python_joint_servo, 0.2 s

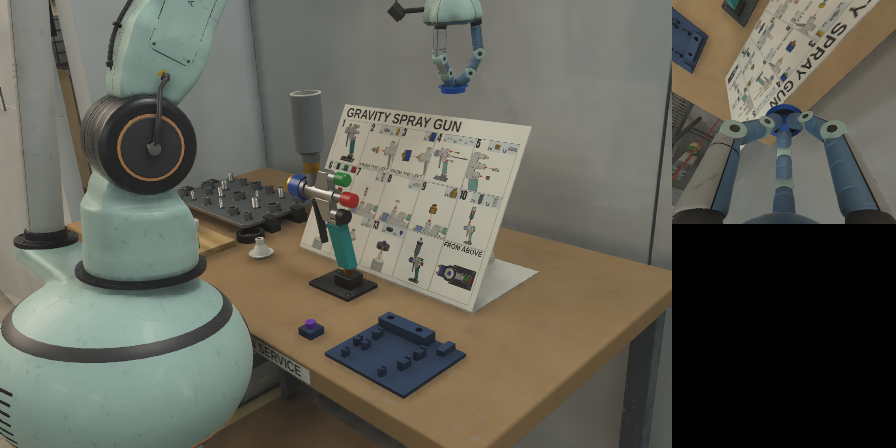R joints 10 16 83 2 72 -20, 500 -89 1109, 2 0 -100, 99 16 2, 7, tips 0 -11 146, 10 6 146, -10 6 146. Torso joints 260. Base. Camera -369 -746 1268, 62 70 -35, 73 -68 -7
arm.servo_j([0.181, 0.283, 1.443, 0.027, 1.249, -0.352])
arm.gripper.move(0.007)
arm.move_thumb(0.000, -0.011, 0.146)
arm.move_index(0.010, 0.006, 0.146)
arm.move_middle(-0.010, 0.006, 0.146)
torso.move(0.260)
base.move(0.000, 0.000, 0.000)

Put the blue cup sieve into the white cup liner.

arm.servo_j([0.125, 0.136, 1.600, 0.023, 1.252, -0.483])
arm.gripper.move(0.000)
arm.move_thumb(0.000, -0.003, 0.142)
arm.move_index(0.000, 0.001, 0.140)
arm.move_middle(0.001, -0.001, 0.140)
